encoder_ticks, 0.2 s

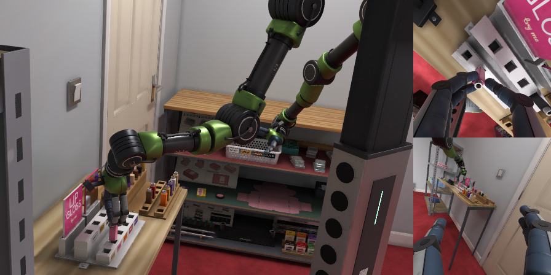R joints 11 40 1 40 -107 -84, 469 -90 113, -3 100 1, 90 2 43, 126, tips 0 -75 146, 12 74 147, -12 74 147. L joints 89 20 71 39 -92 90, 161 727 90, -2 0 -100, 100 -5 -2, 11, tips 0 13 144, 12 -14 146, -12 -15 146. Torso joints 800. Base. Camera -835 1248 705, 74 -60 -31, -61 -79 10
2177,2502,2065,2505,831,1089,126,0,-75,146,12,74,147,-12,74,147,3055,2280,2852,2490,1004,3066,11,0,13,144,12,-14,146,-12,-15,146,800,0,0,2048

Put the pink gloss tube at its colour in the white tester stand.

2177,2502,2065,2505,831,1089,126,0,-75,146,12,74,147,-12,74,147,3052,2292,2829,2485,1004,3071,0,0,0,139,12,-2,141,-12,-2,141,800,0,0,2048
